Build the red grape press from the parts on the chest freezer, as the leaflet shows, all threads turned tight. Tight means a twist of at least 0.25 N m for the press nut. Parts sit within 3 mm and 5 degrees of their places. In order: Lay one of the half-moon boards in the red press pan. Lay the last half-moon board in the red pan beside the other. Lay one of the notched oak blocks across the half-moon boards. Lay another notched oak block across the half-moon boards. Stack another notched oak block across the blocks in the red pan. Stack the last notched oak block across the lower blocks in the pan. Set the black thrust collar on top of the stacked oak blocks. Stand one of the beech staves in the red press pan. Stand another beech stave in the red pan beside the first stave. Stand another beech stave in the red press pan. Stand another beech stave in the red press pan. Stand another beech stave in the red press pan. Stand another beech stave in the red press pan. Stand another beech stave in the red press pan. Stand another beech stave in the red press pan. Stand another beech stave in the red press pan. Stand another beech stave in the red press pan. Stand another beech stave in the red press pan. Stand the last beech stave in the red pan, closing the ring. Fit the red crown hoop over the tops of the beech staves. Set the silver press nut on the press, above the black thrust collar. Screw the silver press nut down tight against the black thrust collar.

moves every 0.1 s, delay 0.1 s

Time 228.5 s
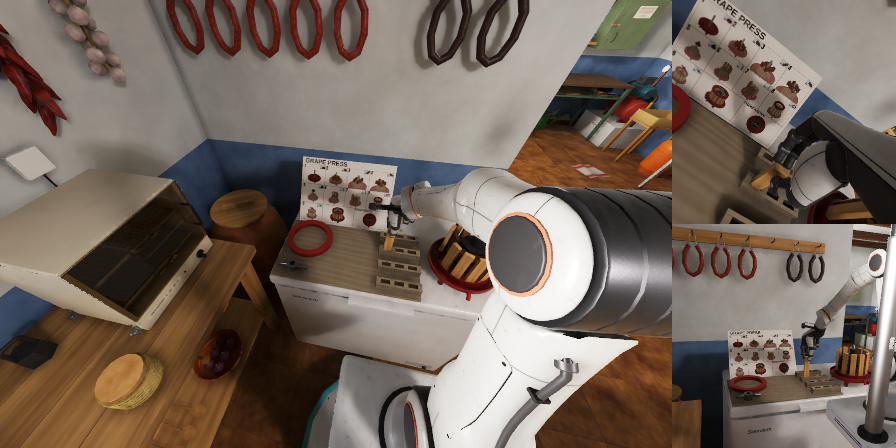C546 R553661393500600500520500598018t521546676i534585678m509586678r486557594l470555585e545537275 E512546

R501502499t500502500m500496500
Rt501503499i499497499m499497499
Rt502516494i498492497m499493496r500500496l500501497
Rt503527489i498488495m499489494l501500496
Rt503524491r500500496l501501496
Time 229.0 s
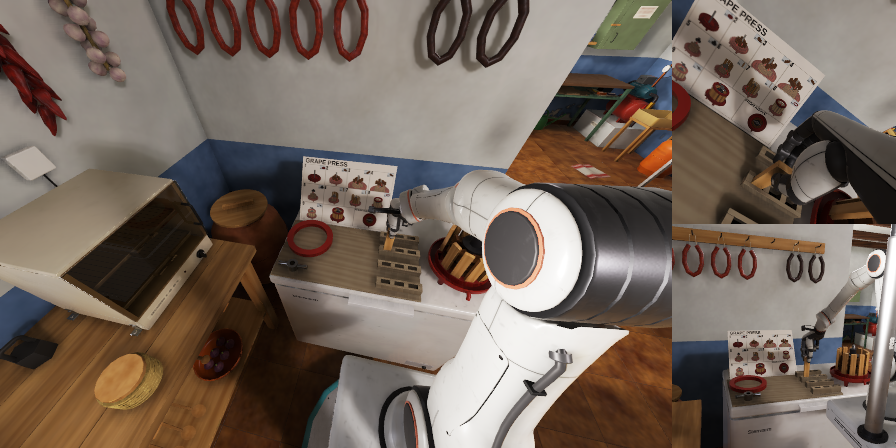C546 R553663393499600500520500598010t521550676i533582678m509581677r486557593l470555584e546538277 E512546

Rt503524491i498487495m499488495r500500496l501501496
Rt503525491i497487495r500500496
Rr500501496l501501497
Rt502524491r500501496l500501497
hold
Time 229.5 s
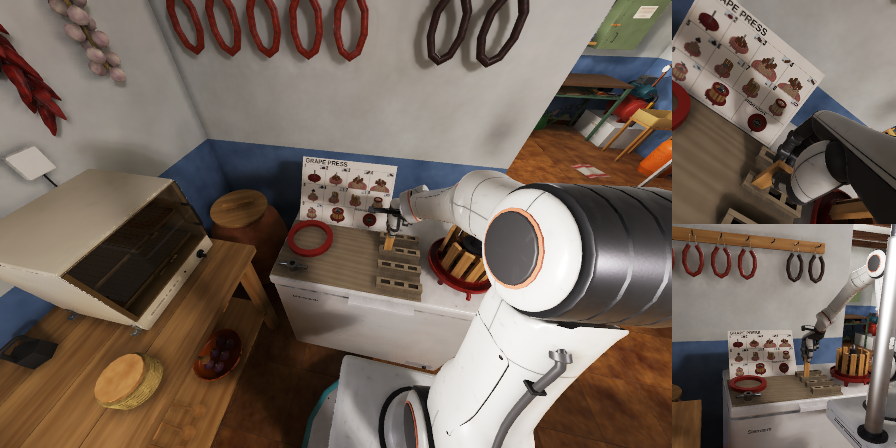C546 R553663393500600500520500598008t521552676i533581678m508581677r486557586l470557578e546538277 E512546

Rt502523492i498488496m500489495r500501496l500501497
Rt502522492l500501497
R500497499m500490495r499501497
R500489499i498489496r499502498l500501498
R501479499t502521493m499490496
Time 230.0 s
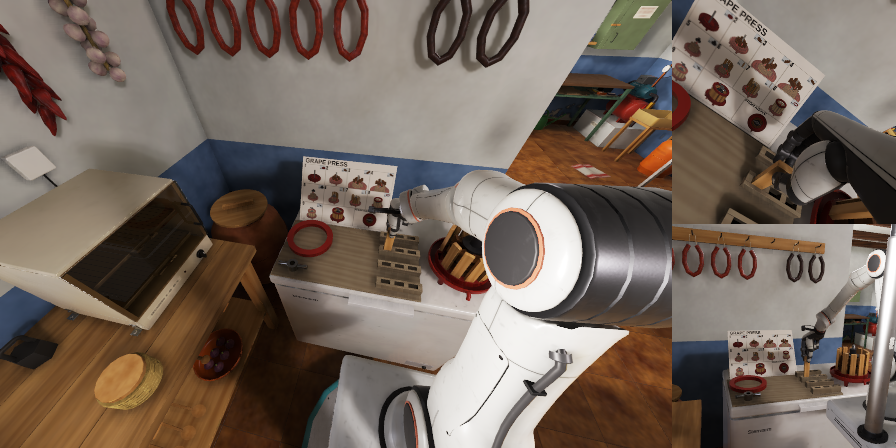C546 R553663393500600500520500598008t521552676i533581678m509581677r486559581l469559573e546537276 E512546

R503464498500503500500
R507454496499506500500
R515456493499515500500t502520493r500501499
R524466491500524500500t502519493i499490496
R531479490500531500500m500491496
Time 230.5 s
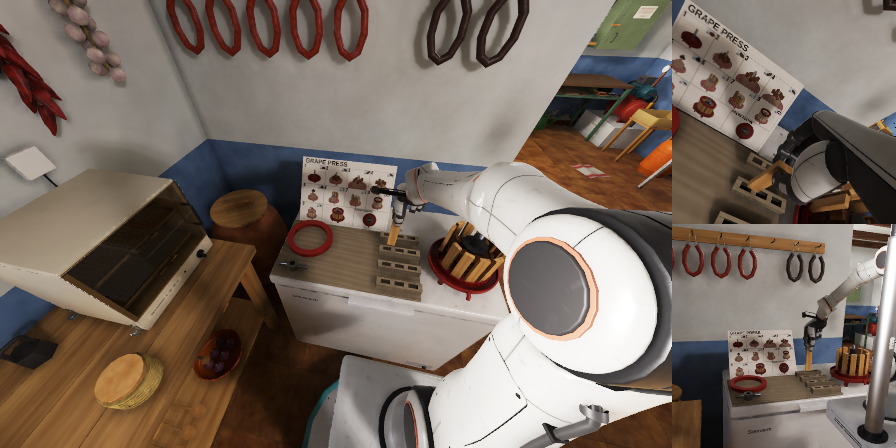C546 R557645392499600500531500595008t521551676i533581678m509581678r486560579l469559572e545535266 E512546

R536488489500534499500t502519494
R538495488500536499500
R537497488500536499500
R536497489499536498500
R536498489499536498500
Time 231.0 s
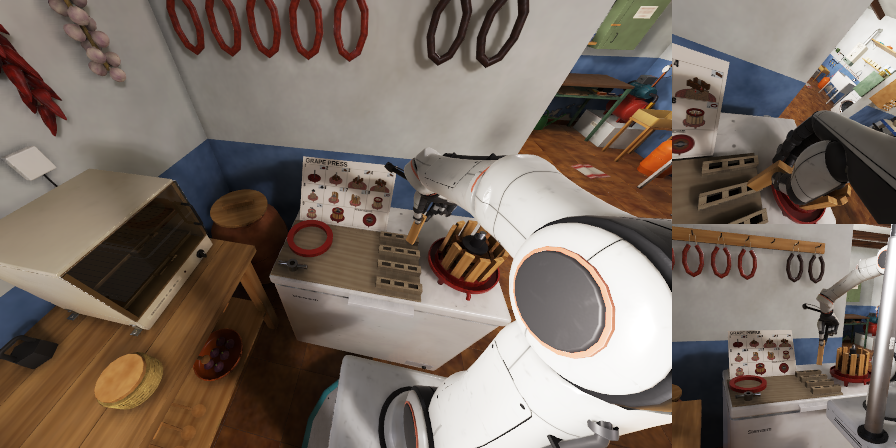C546 R575638387498600502581500559008t521551676i534581677m510581678r486561579l469559572e545535266 E512546

R537499488499536499500
R537501488499536499500
R534508489498533498500
R528516491498528498500
R518521494499518499500
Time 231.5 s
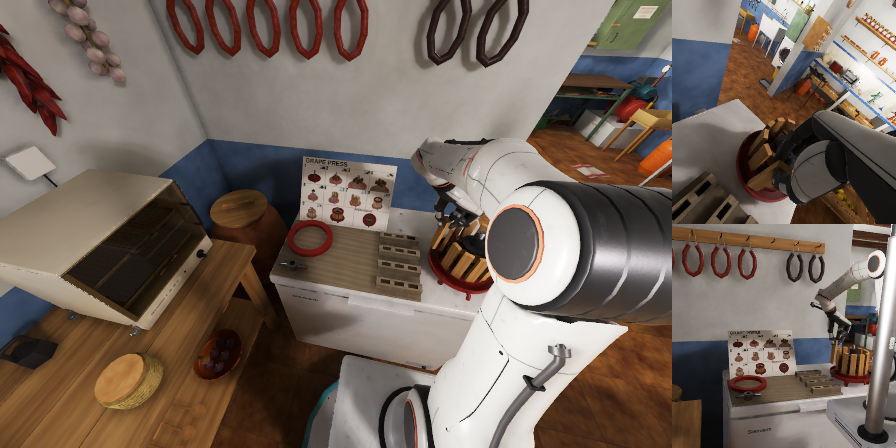C546 R593639381501600502600500497008t521551676i534581677m510581678r486561579l469559572e547538279 E512546

R509520496499509499500
R503512498
Rt502518494i498491497
hold
hold
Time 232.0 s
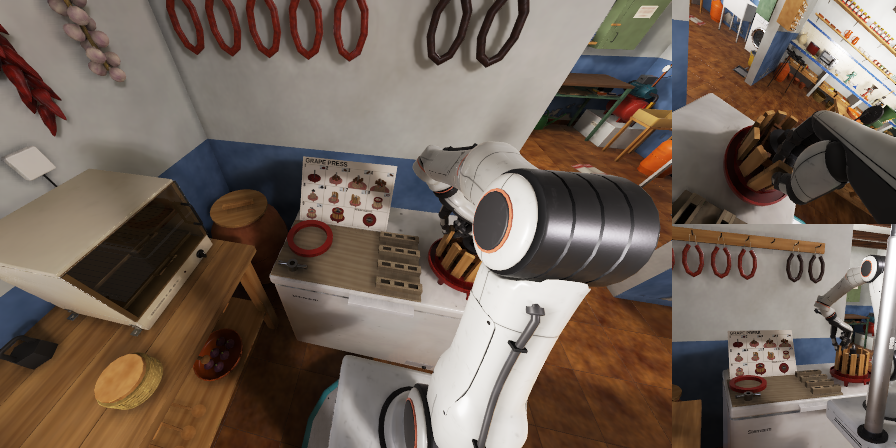C546 R598647379502600500598498480008t521551676i534581677m510581678r486561579l469559572e549541287 E512546

hold
R502501497
R504501496i498491497
R505501495
R505501495
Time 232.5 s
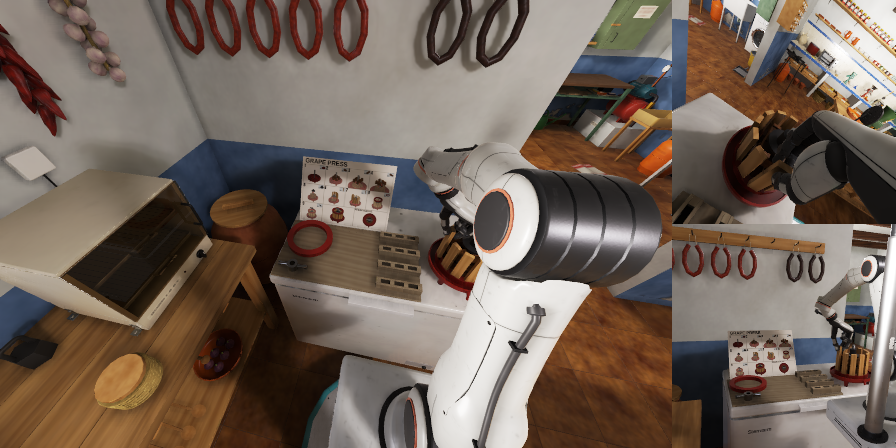C546 R599647378502600500598498480009t521551676i534581678m510581678r486561579l469559572e549541287 E512546

R504501495
R503501497
R501501498
hold
R500501499
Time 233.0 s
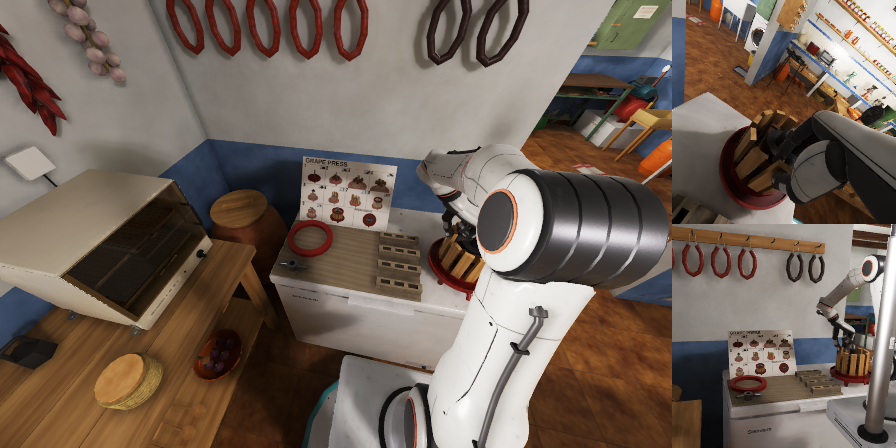C546 R601648377502600500598498480009t521551676i533581678m510581678r486561579l469559572e549541286 E512546

R500501499
R500502499
R500502499
R500502499
R500502498
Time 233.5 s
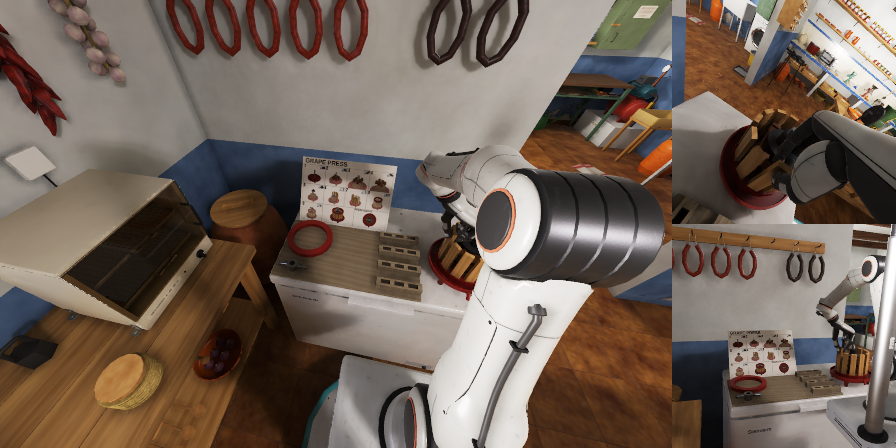C546 R601650377502600500598498480009t521551676i533581678m510581678r486561579l469559572e550541287 E512546

R500502498
R501502500
R501503502499499501500
R501504502498498501500
R500504501
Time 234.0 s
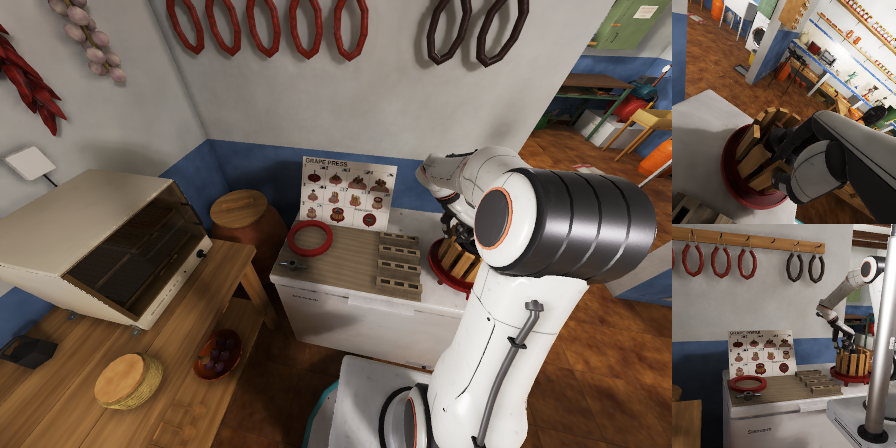C546 R601652378501600499598499481009t521551676i533581678m510581678r486561579l469559572e550542288 E512546

R500505499
R500505499
R500505499
R500504499
R500505499
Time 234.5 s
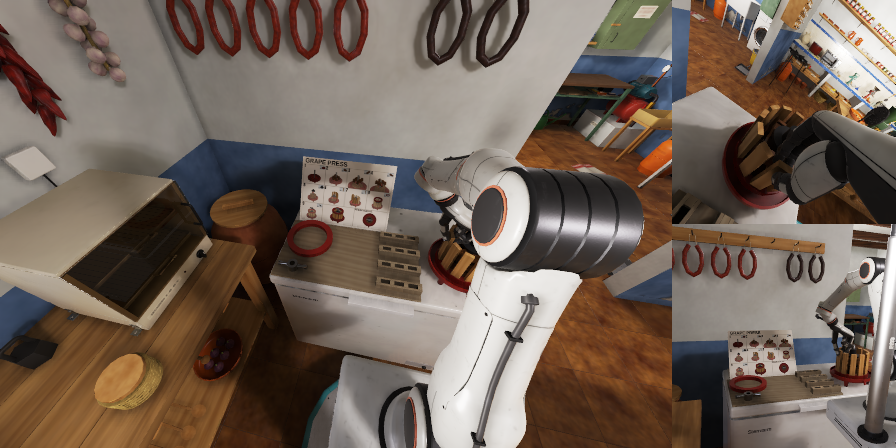C546 R601655378501600498598499481009t521551676i533581678m510581678r486561579l469559572e550543290 E512546

R500505499
R500504499499500500500
hold
R500499499500500500500
hold
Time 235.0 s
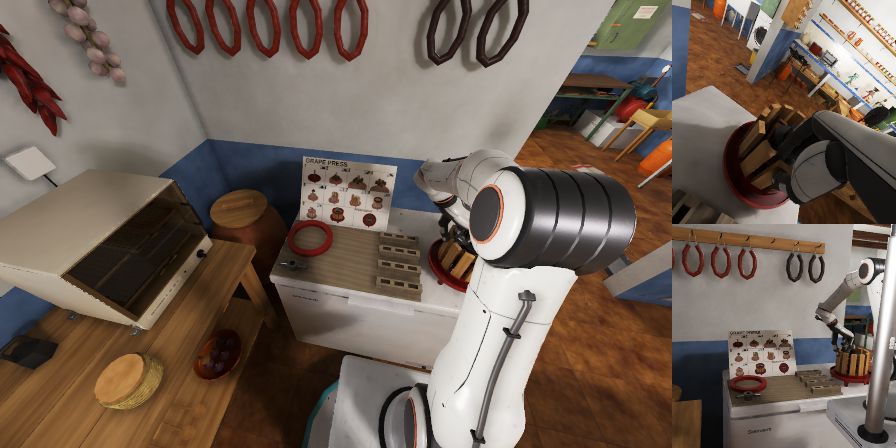C546 R601656378501600498598498481009t521551676i533581678m510581677r486561579l469559572e550543291 E512546

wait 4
Rt501511497i499495499m499495498
R500499498t500502500i500499500m500499500
Rt500499500i500501500m500501500
R500499499t500499500i500502500m500502500
Rt500498499i500502499m500502499
R500498499t500498500i500503500m500502500
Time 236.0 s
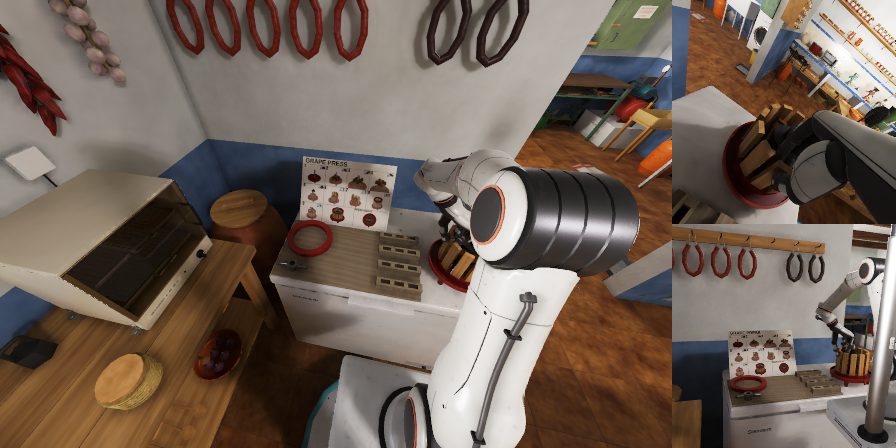C546 R601656378501600498598498481012t521549676i534583678m509583678r486561579l469559572e550543291 E512546

R500490499t500493500i500507500m500508500r500498503l501498503
R498480499500498500500t500489500i500512500m500512500r500498505l500498505
R491469500500494500500t500490500i500510500r500496507l501497508
R481464502500488500500r500498508l501498507
R468469505500479500500r500499506l501500504
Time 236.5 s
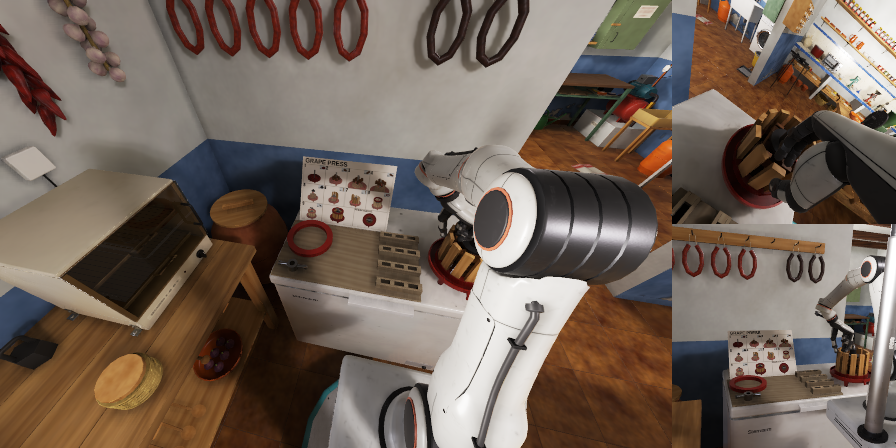C546 R599648378501600498599498486034t521539676i534594678m509594677r486558584l469557577e549541286 E512546

R457480507500471501500r500501505l501500502
R451492508500468501500r500500503l500500503
R449499509500467501500r500500503
R450506509501467501500r500500502l500500502
R450509510501466501500
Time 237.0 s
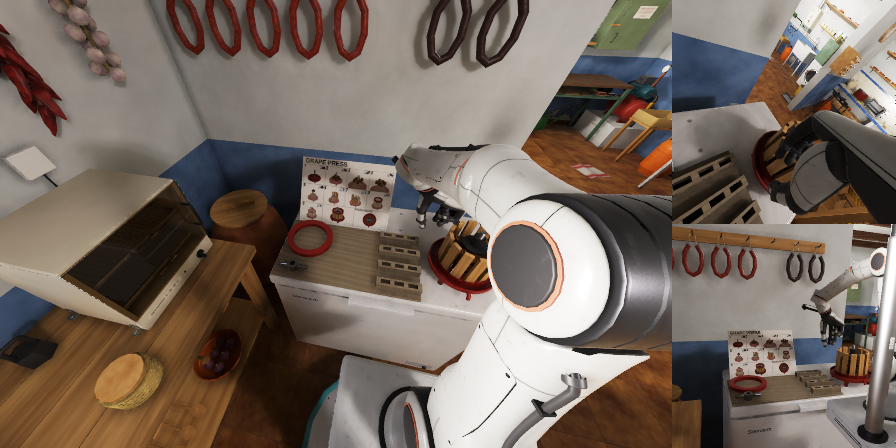C546 R577639383502600498593499536038t521536676i534596678m509596677r486557592l469556583e544536272 E512546

R450511509500467502500r500500501
R450512509500467502500
R450512509501467502500
R450511509501467503500
R451511510500467502500
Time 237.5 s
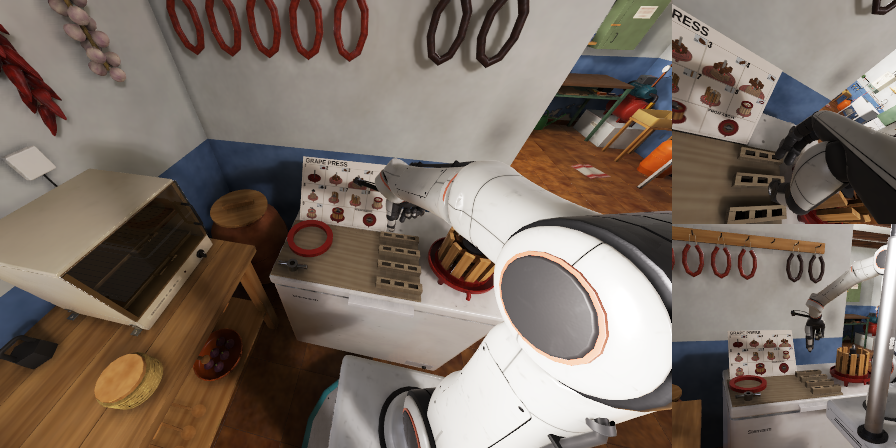C546 R549645389503600498553500585038t521536676i534596678m509596677r486557594l469556584e542535266 E512546

R453511510500468502500
R459509508500472503500
R464508507501476503500
R467507507501478502500
R468508507500478502500
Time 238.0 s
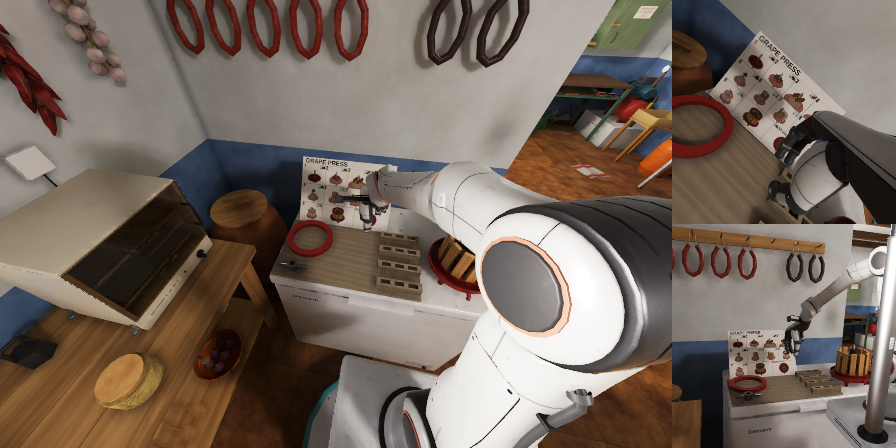C546 R525651393503600498501502600038t521536676i534596678m509596677r486557594l469556584e541536271 E512546

R468507507500479502500
R469507506500480502500
R467508506500478502500
R464509507500476502500
R461509508500474502500
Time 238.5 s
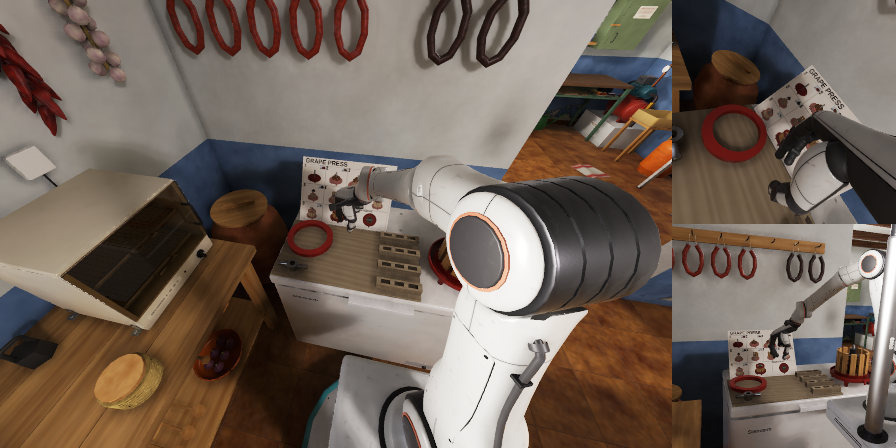C546 R508655397503600498460503592038t521536676i534596678m509596677r486557594l469556584e539539281 E512546

R456510509499471501500
R452511510499469501500
R449512510499467502500
R449513510499466502500
R449515510500467502500
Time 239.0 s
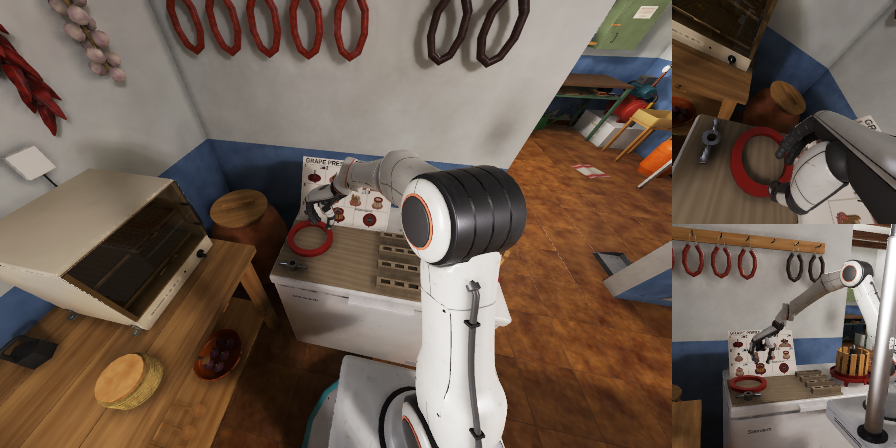C546 R483660402505600499418505557038t521536676i534596678m509596677r486557594l469556584e532548299 E512546

R451517510500468501500
R454521508499470501500
R458525508499473501500
R466532507499477501500
R474537505500482501500
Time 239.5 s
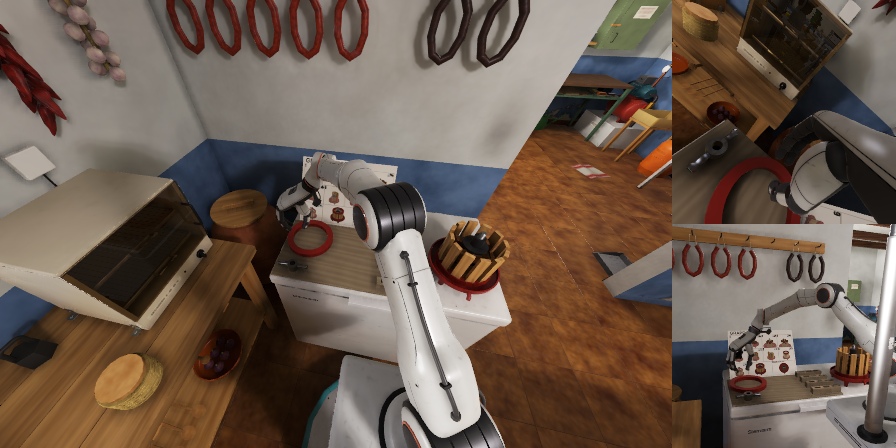C546 R457671408505600500400505501038t521536676i534596678m509596677r486557594l469556584e520571320 E512546

R484534502500490501500
R494525500500496501500
R500512500
hold
hold
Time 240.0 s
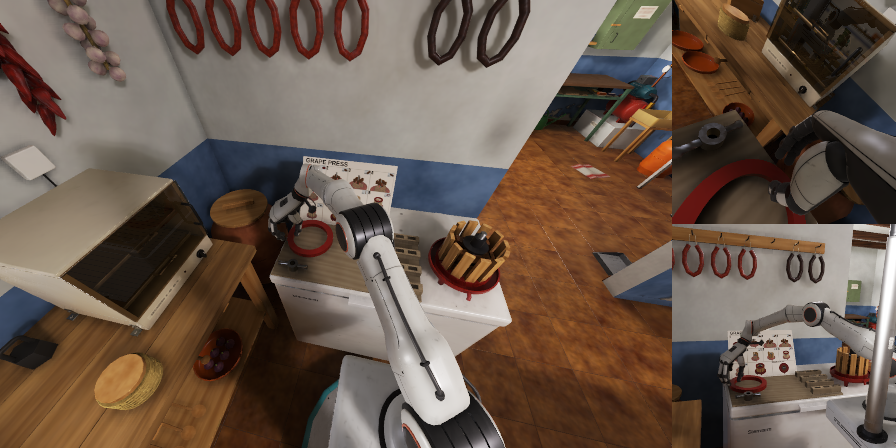C546 R449686409505600500402505482038t521536676i534596678m509596677r486557594l469556584e514588328 E512546

R501499499
hold
R502503498500500501500
R503508496500499501500
R502512497
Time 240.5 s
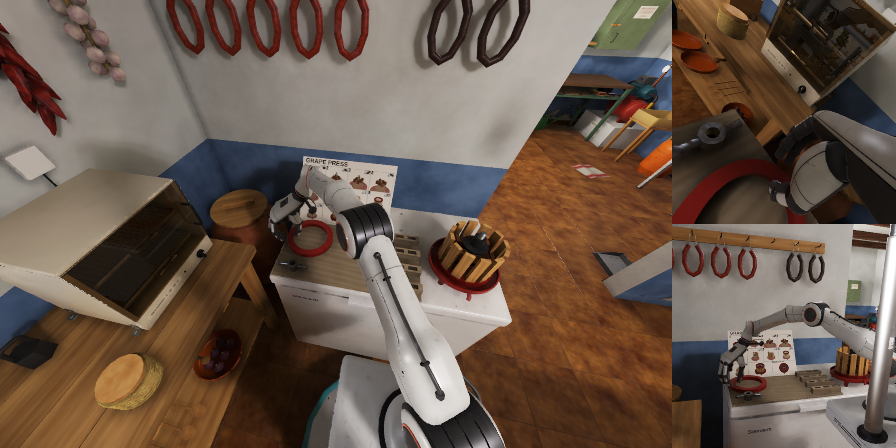C546 R449686409504600501402504483038t521536676i534596678m509596677r486557594l469556584e514588328 E512546

R501512498
R501508499
R500504499
R493501497
R485499495
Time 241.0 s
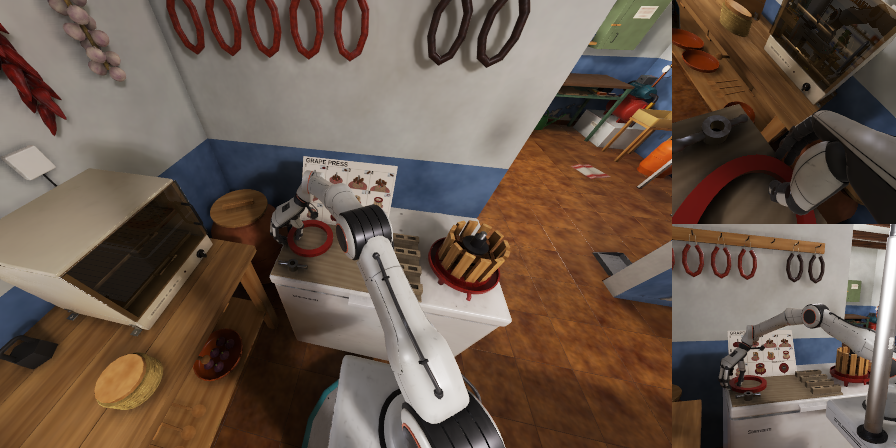C546 R450692409504600501402504482038t521536676i534596678m509596677r486557594l469556584e514590329 E512546

R476499494
R471498494
R473499493
R479499494501500500500t500503500
R486500496502500497500
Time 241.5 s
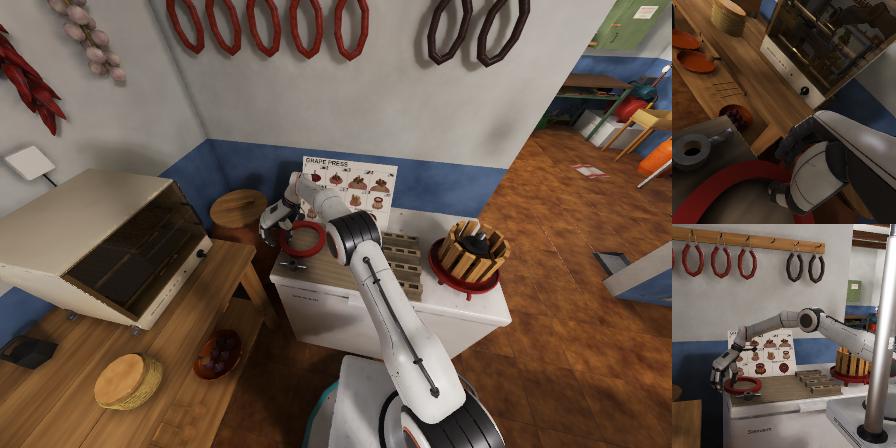C546 R438692406504600500402504482040t521535676i534596678m509596677r486557594l469556584e508595328 E512546

R490502497502500494500t501503500
R492503497502500492500t501503500
R493503498502500492500t501503500
R495501498501500495500t500503500
R499500499501500498500t500503500
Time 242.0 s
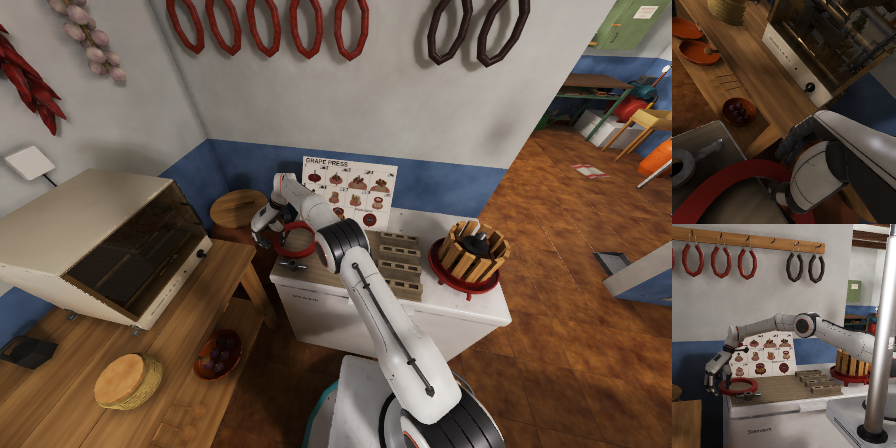C546 R432694406516599503403516482039t522536677i534596678m509596677r486557594l469556584e502600327 E512546

R501499499
hold
hold
hold
Ri500496500m499496500
hold
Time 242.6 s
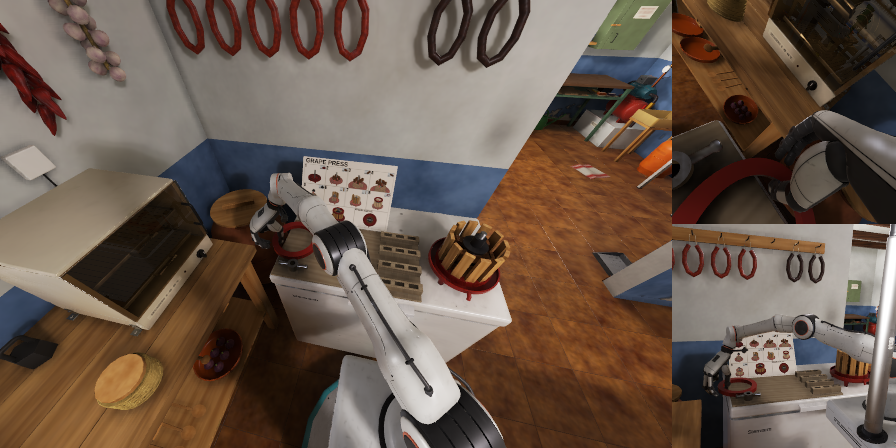C546 R432694406518598504403518482037t522538677i534596678m509596677r486557594l469556584e501601326 E512546

Ri500495500m500496500
Ri500495500m500496500
Rm500496500
Ri500495500m500496500
Ri500495500m500496500
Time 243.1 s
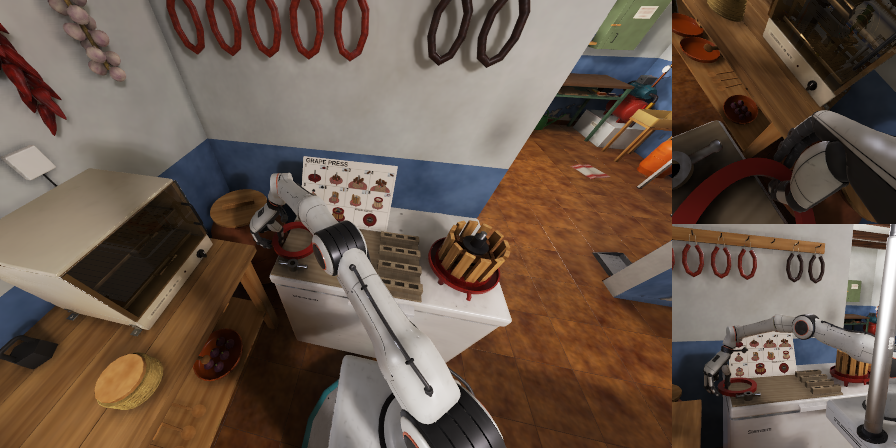C546 R432694406518598504403518482030t522538677i534588678m509589677r486557594l469556584e501601326 E512546

Ri500495500m500496500
Ri500495500m500496500
Ri500495500m500496500
Ri500495500m500496501
Ri500500499m500496501
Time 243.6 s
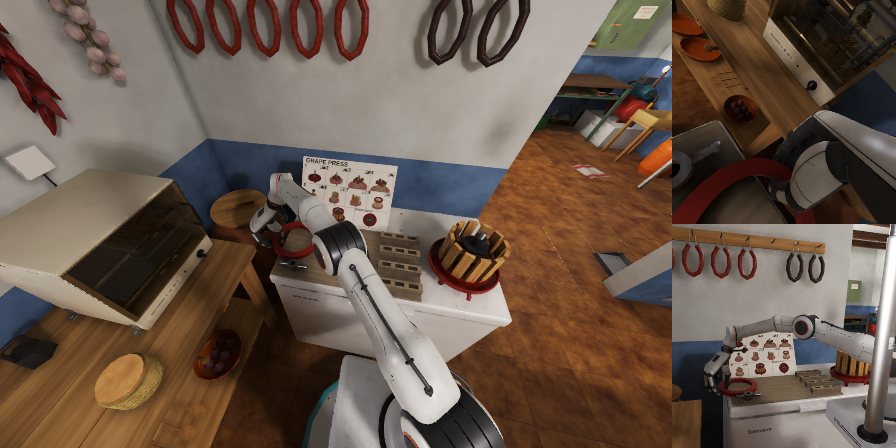C546 R432694406517598504403518482023t522538677i534582679m509583678r486557594l469556584e501601326 E512546

Rt500508499i499497499m500499499
Rt501522495i498491497m500493496r500500497l501500498
Rt503535489i497484494m499487492r500500496l501501496
Rt504538487i496481493m499484492r500500496
Rt504538487i496480493m499483492r500500496l501501496
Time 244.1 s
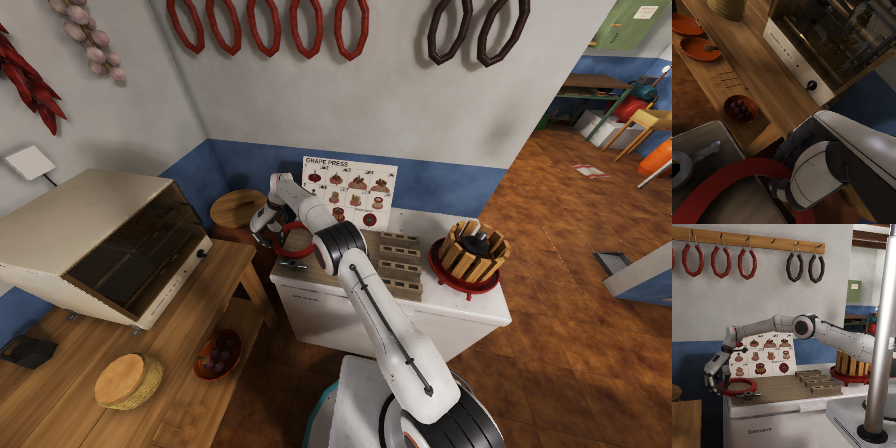C546 R432694406517598504403518482019t522540677i534581678m509581677r486557591l470557581e501601326 E512546

Rr500500496l501501497
Rr500501496l501501497
Rt504538486i496481492m498484492r500501496l500501497
hold
Rr499501496l500501497
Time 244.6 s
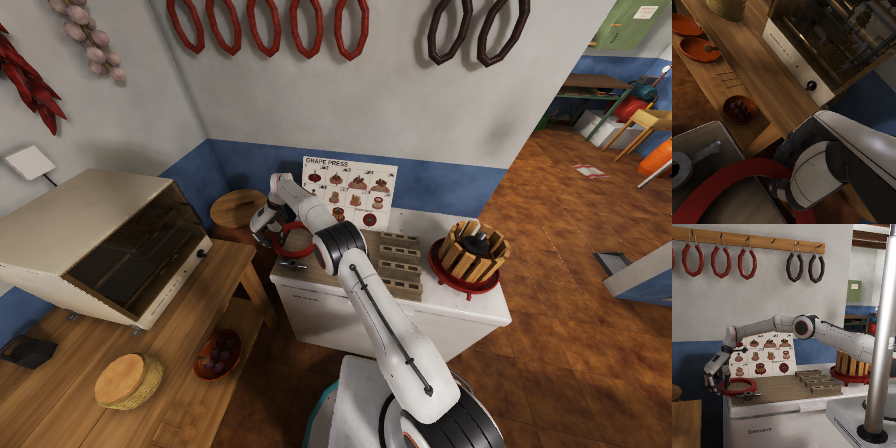C546 R432694406517598503403517482019t522540677i534580679m510581678r486558585l470558576e502601326 E512546

hold
R501498499r499501497l500501497
Rr500502498
hold
hold
R501496498r499502499
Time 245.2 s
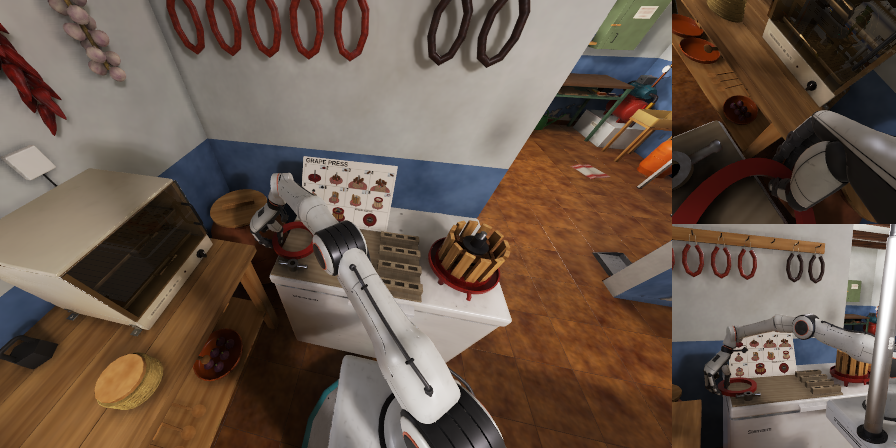C546 R432694406517598503403517482019t522540677i534580678m509581678r486560580l469560573e502601326 E512546

R501493498
R502485498
R503475498
R507461498500501499500
R514451498500503499500
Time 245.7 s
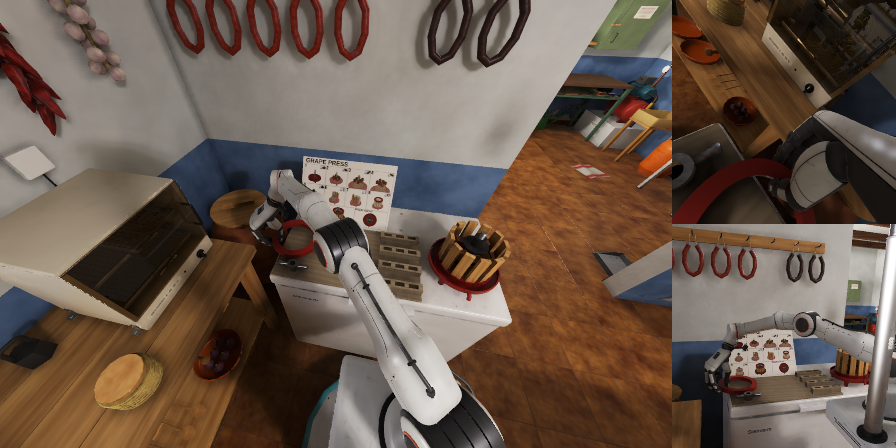C546 R432689405517599504403517482019t522540677i534580678m509581678r485561580l469560572e502597325 E512546

R527446497500505499500
R539448496500507499500
R548455496500509499500
R555461496499510498500
R560470495499511498500
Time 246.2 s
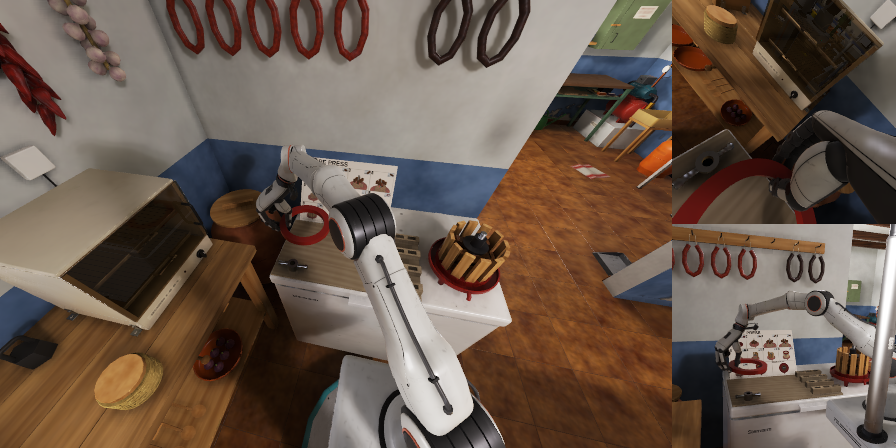C546 R448663405516599503402516493019t521540677i534580678m509581678r485561580l469560572e513573318 E512546

R563476495499511498500
R564480495499512498500
R565481495499512497500
R565482495499512497500
R564482495499512498500
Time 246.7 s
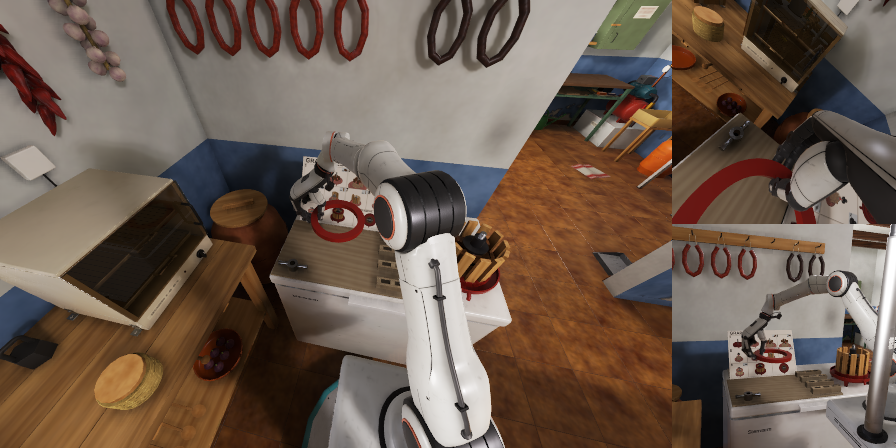C546 R481651402517599499402517514019t521540677i534580678m509581677r485561580l469560572e529555307 E512546

R564482495498512498500
R565482495498512497500
R564483496499511497500
R565482495499512498500
R565482495499512498500
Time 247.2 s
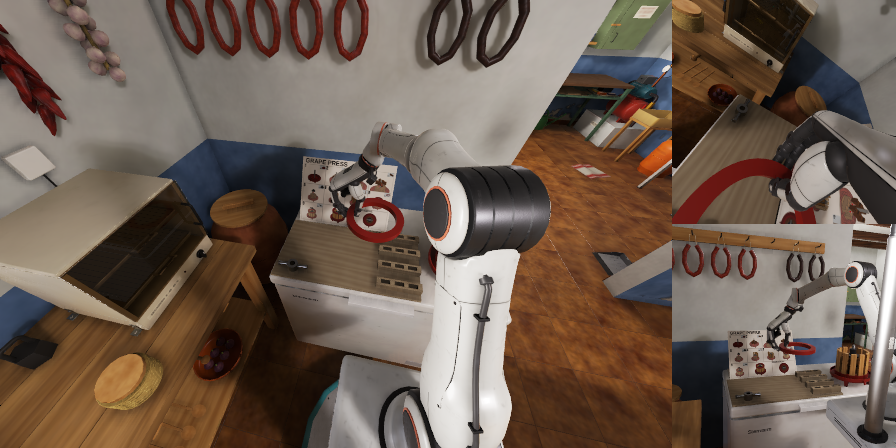C546 R515642400516598494408517535019t521540677i534580678m509581677r485561580l469560572e542546297 E512546

R566482495499512497500
R564483495498512497500
R564483495498512498500
R565483496499511498500
R566483495499512498500
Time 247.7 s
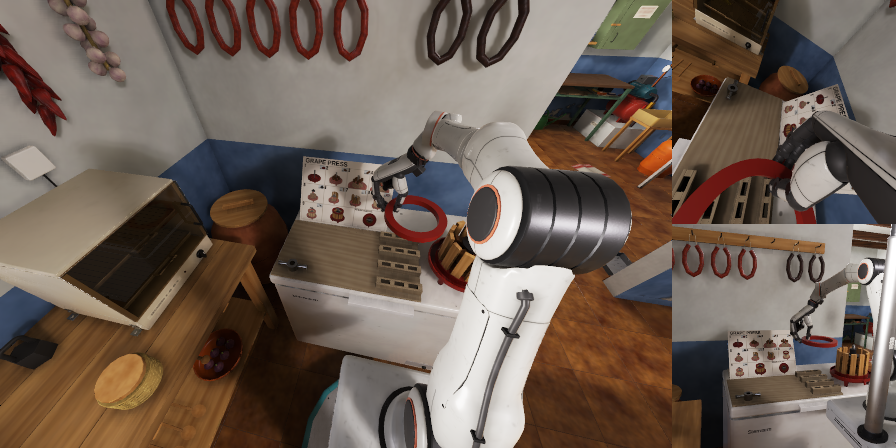C546 R549634398515598490418518555019t521540677i534580678m509581677r485561580l469560572e551543291 E512546

R565482495498512498500
R564484495498512498500
R565488496498512498500
R565495495498512497500
R562507495499512497500
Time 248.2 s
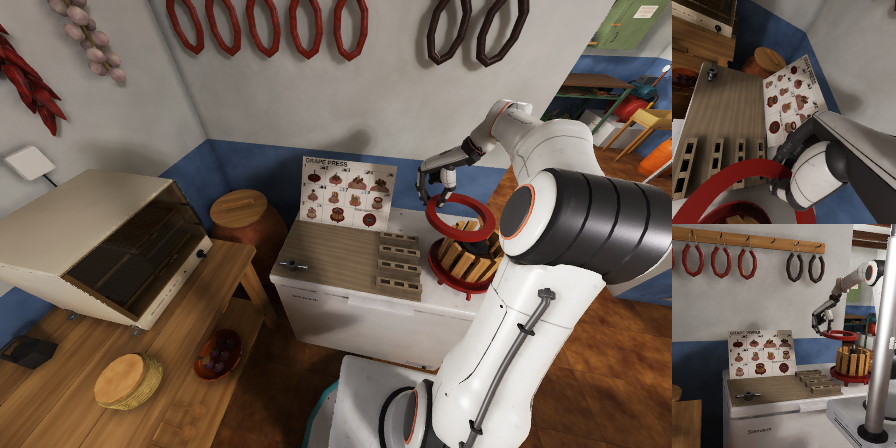C546 R584626396512598486433519571019t521540677i534580678m509581677r485561580l469560572e561545291 E512546

R557520496499511498500
R541533497499507498500
R526540498499504498500
R511536499
R503525499500501498500
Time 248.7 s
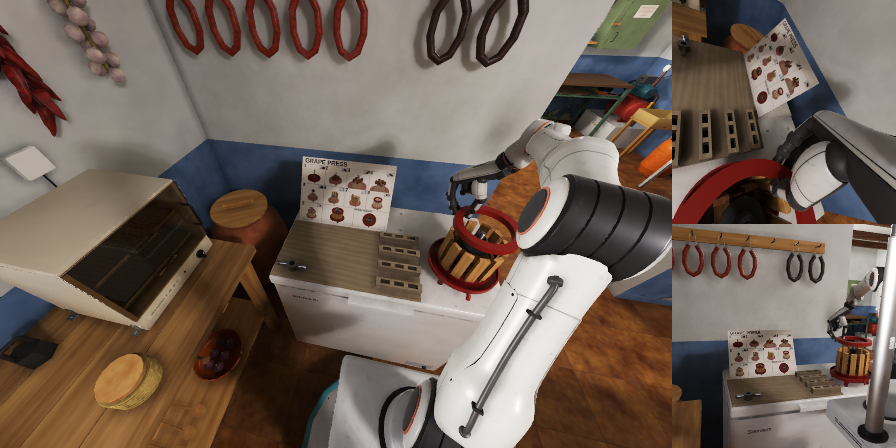C546 R609639394510598482445520581019t521540677i534580678m509581677r485561580l469560572e570550295 E512546

R499512499
R499503499
hold
hold
hold
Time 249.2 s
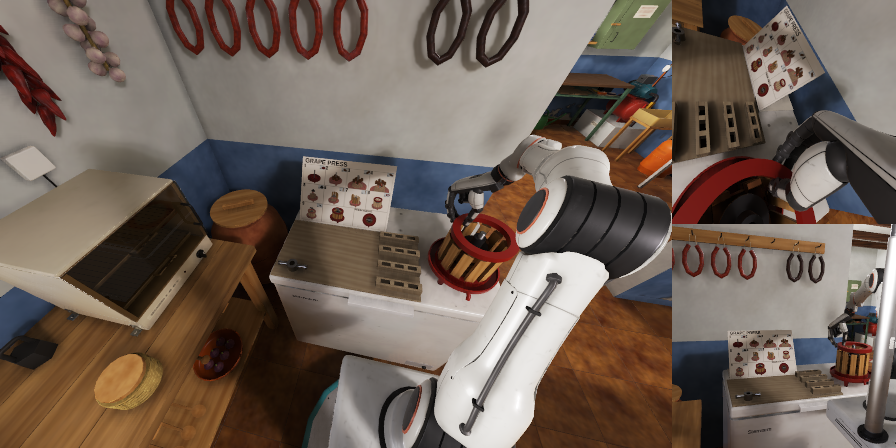C546 R610646394511598483446520582019t521540677i534580678m509581677r485561580l469560572e571551296 E512546

R499498499499500499500
R498499499
R497501500499500500500
R496502500
R496502500499500500500
hold
